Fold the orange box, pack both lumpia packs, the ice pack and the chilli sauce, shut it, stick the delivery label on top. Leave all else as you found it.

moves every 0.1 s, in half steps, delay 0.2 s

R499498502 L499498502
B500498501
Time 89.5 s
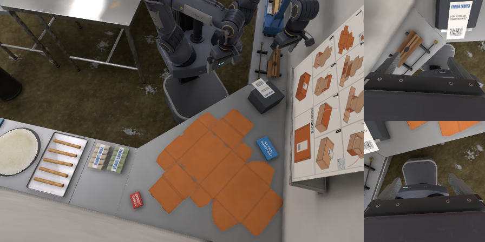C566 R538686394500600500409500459110e469617430 L608693417500600500409500459110e601618494

B502491504
B503482507
R494500498 B505473510
B507464514
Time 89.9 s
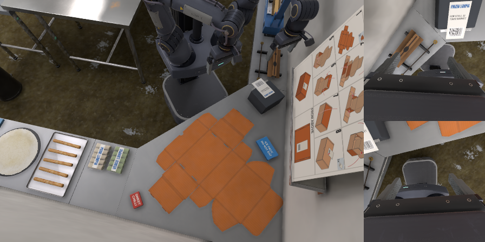C566 R538686393500600500409499458110e468617428 L607693417500600500409500458110e600618493

B508456517
B510449520
B511444522
B512440524
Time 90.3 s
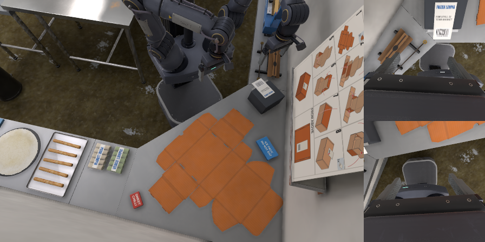C566 R527686384500600500411500454110e458617418 L595693411500600500411500454110e587618488

B512436526
B513434527
B514431527
B513432526
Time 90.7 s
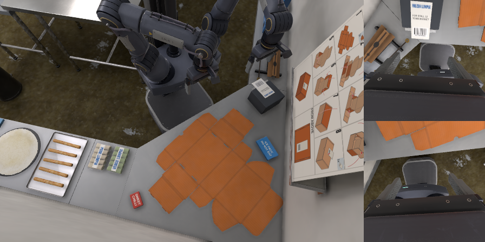C566 R513686368500600500415500447110e442617398 L579693401500600500415500447110e566618477

B513434526
B513436526
B512438525
B511445522
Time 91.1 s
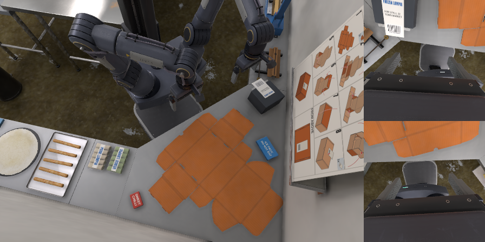C566 R499686350500600500419500441110e426617374 L562693388500600500419500441110e542618463

B510450520
L499500502 B508457517
B506464514
B505474510
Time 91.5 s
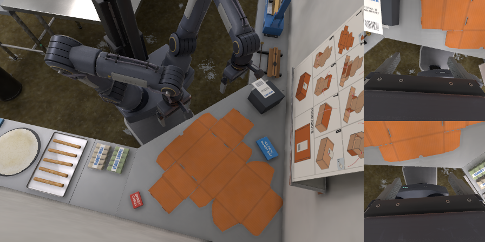C566 R488686335500600500424500436110e413617353 L549693376500600500423500436110e524618450

B503482507
B502491504
hold
hold
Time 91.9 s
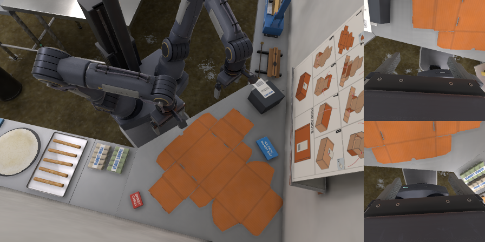C566 R484686328500600500425500433110e408617342 L543693371500600500425500433110e514618443

hold
hold
R492514487499500497460 L495516496499500497460
R486534472497498497460 L495538490497498497460
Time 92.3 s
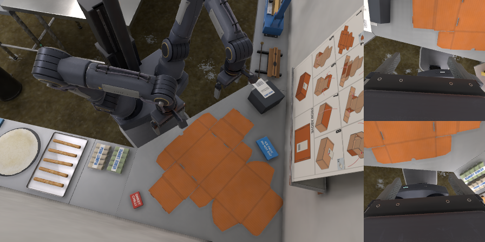C566 R484686328500600500425500433110e408617342 L543693371500600500425500433110e514618442

R478562451495498496460 L491566482494498494460
R471582432494498494460 L488588477490496491500
R467590425492498491460 L486598472488496490460
R465590424492498491460 L486596472488496490460
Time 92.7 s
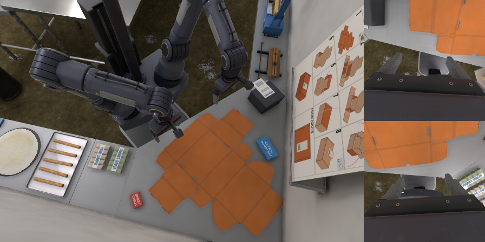C566 R481696320502600497426500433086e406617341 L542704368503600497426500432096e515618440

R465592424492496493460 L486588477490498491460
R468588427492496493460 L489568482492498493460
R472578437492498493461 L493546487493498496460
R474564448494498494500 L496528492495498496469
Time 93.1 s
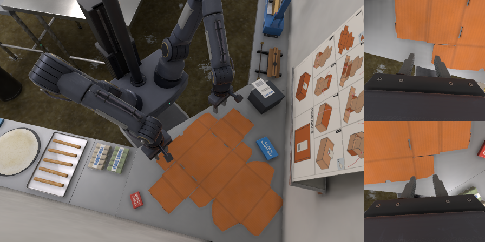C566 R474716303508599492428500431031e407619338 L539724363510599490428500431038e519620432

R482544463495498494500 L496514499
R490524478
R494510492496500499500
hold
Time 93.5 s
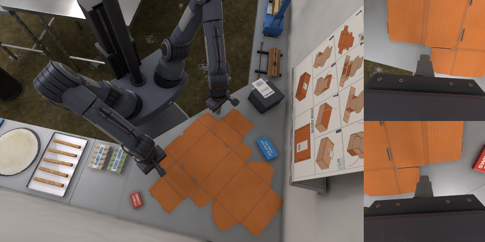C566 R469729293512599489429501429000e411621332 L539730361512598488429500430000e520620427

hold
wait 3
R499496502
hold
hold
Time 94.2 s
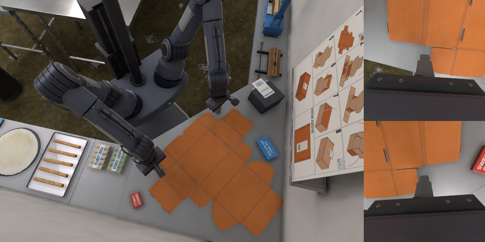C566 R469730292512598487429500430000e411621331 L539730361512598488429500430000e520620427

hold
R499514502 L497512501
R501528503 L496526501
R501530503 L496530499
R501524504 L498524499
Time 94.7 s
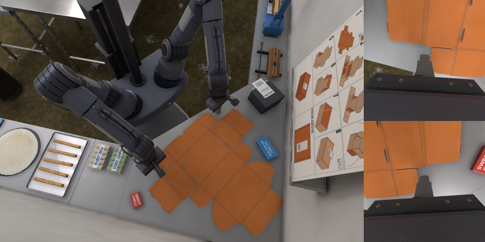C566 R469730293512598487429500430000e411621331 L539731361512598488429500430000e521621426

R499518504 L498516499
R499512502 L498512499
R499506502 L497506501
hold
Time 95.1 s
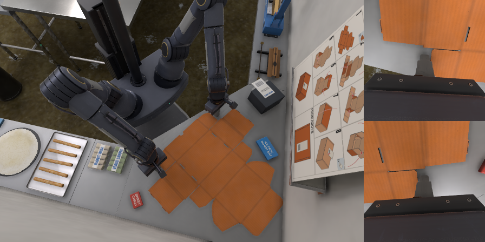C566 R469736293512598488429500430000e415622328 L538736361512598488429500430000e522622422

hold
R505504506 L495504496
R508502509 L490502493
R511502512 L487502489
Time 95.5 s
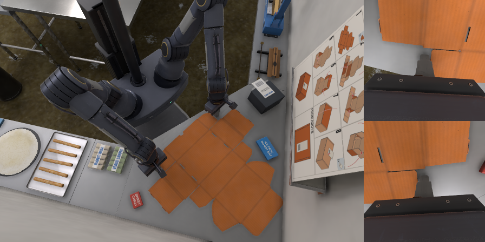C566 R469736293512598487429500430000e415622328 L538736361512598487429500430000e522622421

R511502512 L488502492
R507498511 L493498496
R506494508 L493494496
R506486508 L493486496
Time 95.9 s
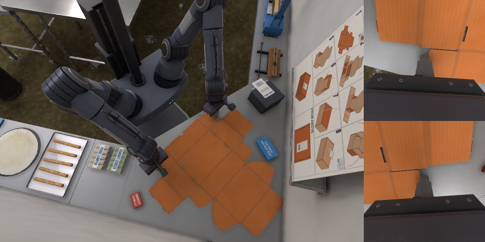C566 R471736294512598487429499430000e416622329 L537736359513598488429501430000e522622420

R506480508 L492480493
R509474511 L490474493
R511470512 L488470490
R516466516 L486466485
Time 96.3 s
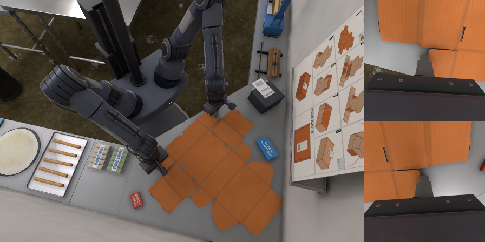C566 R471734294511598487429499430000e415622330 L536734359513598489429501429000e521621421

R519466519504500495500 L481466481497502503500
R522472524514500488500 L477470478488502513500
R525478527524500478500 L474478475476500522500
R534484534523500474500 L466484468473500525500
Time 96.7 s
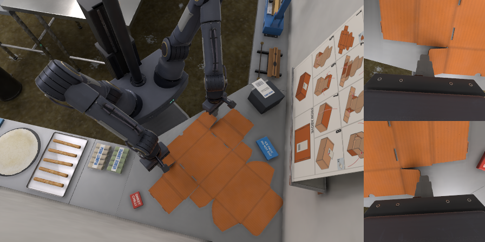C566 R473726297513598488429501430000e412620333 L534727357512599488429500430000e519620425

R540492540520500477500 L458492460476502522500
R538498539519500481500 L459498462481500519500
R536506540515500486500 L460506467485500514500
R536510540509500490500 L460510467491500508500
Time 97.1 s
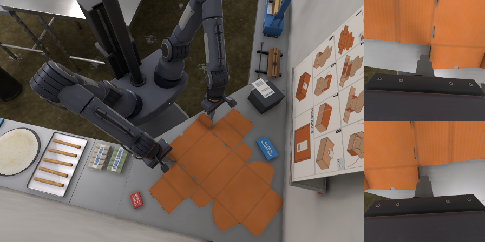C566 R480724303529596504431523432000e408621332 L527724350496596471431477432000e521621429

R534512538 L460512467
R533520535 L464520468
R528530532 L470530474
R521534521 L479534481
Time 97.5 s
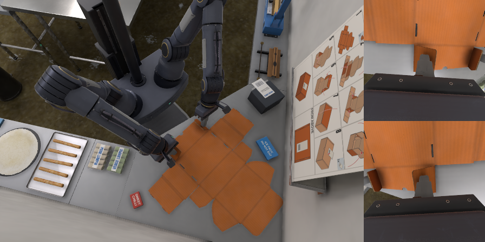C566 R488727311534594509432531434000e411622330 L519727342491594467432470433000e522622424

R513530512 L485530487
R506518508 L493518496
hold
L499500502
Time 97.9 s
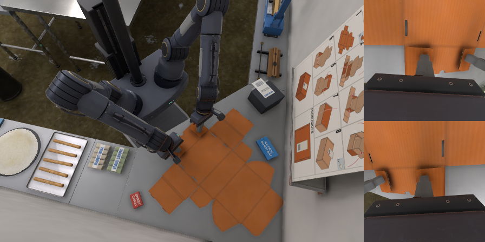C566 R492733315534594509432531434000e418623327 L515733338491594467432470433000e522623415

hold
hold
R499480497497500503500 L504480501503500499500
R499458489491500508500 L510458501506500494500
R496434472486500512500 L529434503512500487500
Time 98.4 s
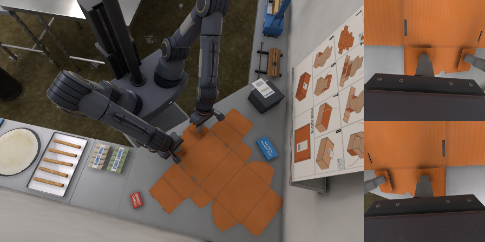C566 R492734316534594509432531434000e419624327 L515734338491594466432470433000e522624414

R493420448483500516500 L553420506516500482500
R489436421484500512500 L578436512513500485500
R482462402487500507500 L600462517507500490500
R473488391489500503500 L610488524507500492500
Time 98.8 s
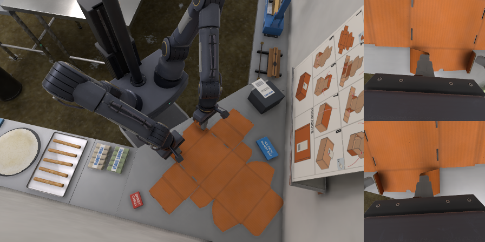C566 R491721309526597501430519431000e416620333 L522721339499597474430481431000e519621419

R469504392489500503500 L607504532505500491500
R457518396489502503500 L605518541505500491500
R448528404487502500500 L600528550505498491500
R443536407487500500500 L596536555505498491500
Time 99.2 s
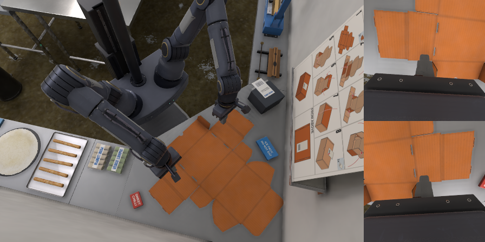C566 R487717286523597492430511430000e416622329 L544717344505598479429489431000e522622422

R441538413489500503500 L589538557505500491500
R448534425489502501500 L576536551504500493500
R458528441491502501500 L562528542504500495500
R469518459493500502500 L541518530504500495500
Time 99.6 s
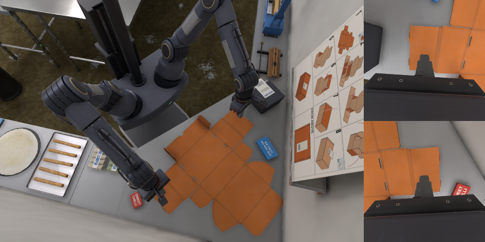C566 R475724266521596484429504429000e416626322 L565724355511598483429496430000e528624423

R481512473 L526510519
R491504489 L512504510
hold
hold
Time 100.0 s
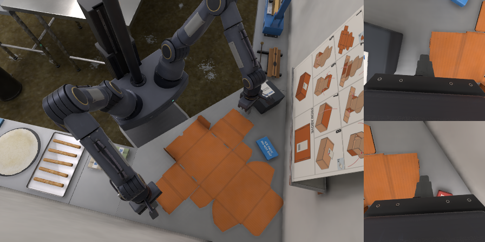C566 R468729256520596480429500430000e415629318 L575729361514598485428500430000e531626423

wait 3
L497498501
hold
L497498501
hold
hold
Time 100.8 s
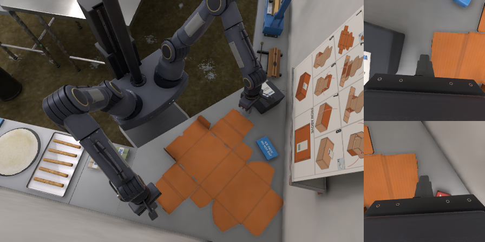C566 R468729255520596479429500430000e415629318 L576729362514598485429500430000e531626423

R500512500 L497514501
R503526499 L497528501
R503530499 L498532499500498500500
R499524502 L498524499
R499516504 L496516499
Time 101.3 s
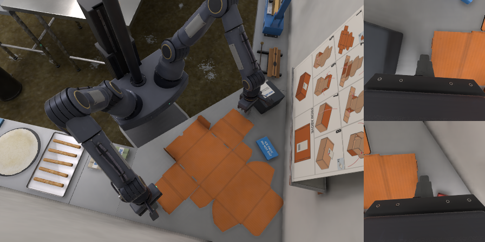C566 R469733255520596480429500430000e417630317 L575733362514598486429500430000e532627422

R501510504 L496510499
R505502506 L495504496
R508502509 L492502493
R509502511 L488502490
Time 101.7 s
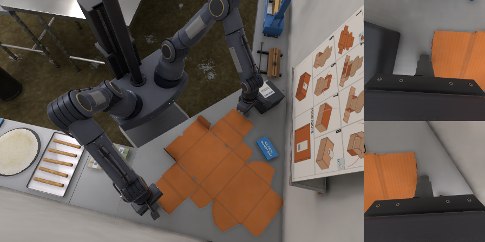C566 R469736255520596479429500430000e418631315 L575736361515598486429500429000e533628420

R511500512 L490502491
R510496509 L492498493
R505492506 L493492496
R505484506 L493484496
